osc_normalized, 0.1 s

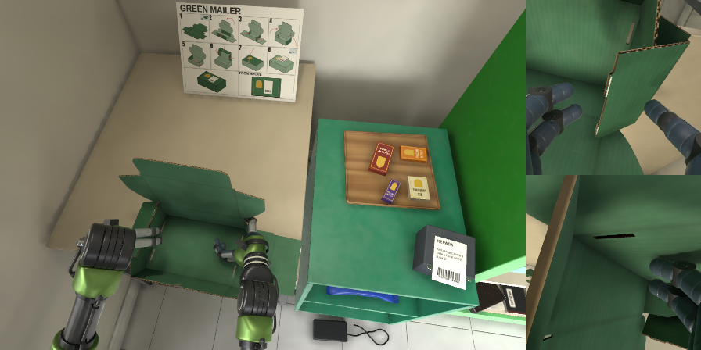R 661 -101 34, 54 63 -56, -83 50 -25, 76, tips 0 -51 145, 12 42 145, -12 42 146. L 598 105 128, 40 -6 -91, -4 100 -9, 64, tips 0 39 146, 12 -46 146, -12 -38 147. Base. Camera 391 -256 859, 49 9 -87, 12 -99 -4

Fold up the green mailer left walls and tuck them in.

[0.000, 0.000, 0.000, 0.000, 0.000, 0.000, -0.18, 0.000, 0.000, 0.000, 0.000, 0.000, 0.000, 0.000, 0.000, 0.000, -0.037, -0.012, 0.008, -0.147, -0.070, 0.098, -0.26, 0.000, 0.000, 0.000, 0.000, 0.076, 0.021, 0.000, 0.000, 0.000, 0.000, 0.000, 0.000]
